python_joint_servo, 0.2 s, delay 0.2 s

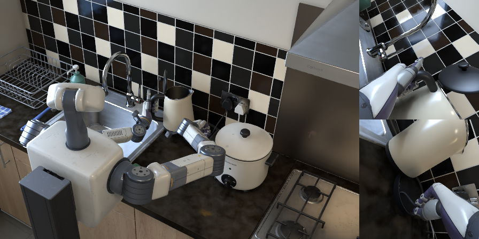R joints 75 21 -97 70 -152 48 -136, 741 -93 53, 34 -31 -89, 86 48 16, 0, tips 14 36 125, 21 50 125, 3 52 126, -13 47 122, -27 49 109. L joints 42 18 -55 64 108 48 31, 776 150 161, 84 -48 25, -48 -87 -3, 0, tips 65 -96 79, 22 -35 66, 5 -35 56, -12 -34 53, -29 -43 66. Torso joints 804. Base. Camera -747 -861 1479, 67 40 -62, 53 -85 2
right.servo_j([1.310, 0.359, -1.689, 1.224, -2.659, 0.832, -2.381])
right.gripper.move(0.000)
right.move_thumb(0.014, 0.036, 0.125)
right.move_index(0.021, 0.050, 0.125)
right.move_middle(0.003, 0.052, 0.126)
right.move_ring(-0.013, 0.047, 0.122)
right.move_little(-0.027, 0.049, 0.109)
left.servo_j([0.725, 0.322, -0.962, 1.122, 1.890, 0.833, 0.537])
left.gripper.move(0.000)
left.move_thumb(0.065, -0.096, 0.079)
left.move_index(0.022, -0.035, 0.066)
left.move_middle(0.005, -0.035, 0.056)
left.move_ring(-0.012, -0.034, 0.053)
left.move_little(-0.029, -0.043, 0.066)
torso.move(0.804)
base.move(0.000, 0.000, 0.000)

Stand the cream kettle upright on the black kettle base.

right.servo_j([1.307, 0.390, -1.690, 1.283, -2.675, 0.856, -2.361])
right.move_thumb(0.016, 0.052, 0.120)
right.move_index(0.020, 0.041, 0.123)
right.move_middle(0.004, 0.047, 0.124)
right.move_little(-0.028, 0.049, 0.109)
left.servo_j([0.724, 0.325, -0.963, 1.131, 1.883, 0.839, 0.534])
left.move_thumb(0.064, -0.096, 0.080)
left.move_index(0.022, -0.036, 0.062)
left.move_middle(0.005, -0.039, 0.055)
left.move_ring(-0.011, -0.035, 0.051)
left.move_little(-0.029, -0.044, 0.065)
